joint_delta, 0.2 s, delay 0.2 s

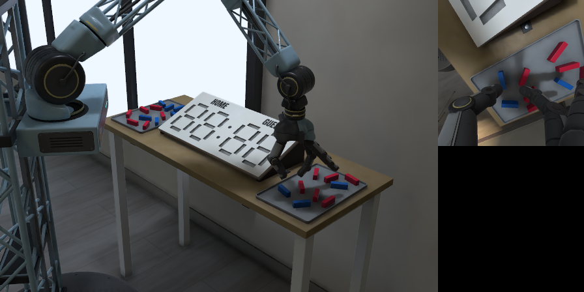R joints -25 51 -40 105 49 41 -48, 723 -42 79, 3 0 -100, 99 11 3, 33, tips 0 -29 176, 30 125 157, 0 27 178, -30 123 159. Torso joints 524. Base. Camera 331 -1405 822, 11 90 -43, 99 -12 1

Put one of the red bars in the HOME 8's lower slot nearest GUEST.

R485542476448525533634501t500500501i500500500m500500500r500503498 B500500500
